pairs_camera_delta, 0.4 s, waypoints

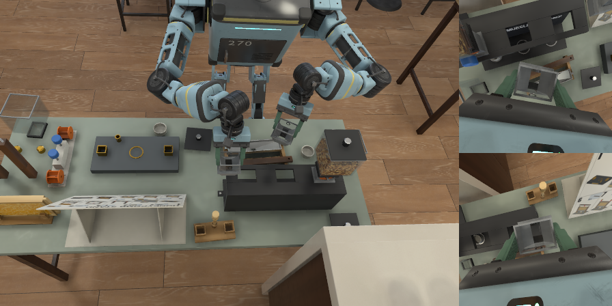R 0 26 1076, -6 79 61, -100 0 -9, 65. L 198 -83 1167, -22 75 62, -90 -40 16, 65. Base. Camera 1210, 8 -50 -86

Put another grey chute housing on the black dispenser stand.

R: position x=+70 y=+10 z=+21 rotation rx=+0.2 ry=+0.4 rz=+0.4 grip=-7 | L: position x=+0 y=-1 z=-1 rotation rx=-0.1 ry=+0.0 rz=+0.0 grip=-6 | base forward=+0 left=+0 turn_left=+0.0
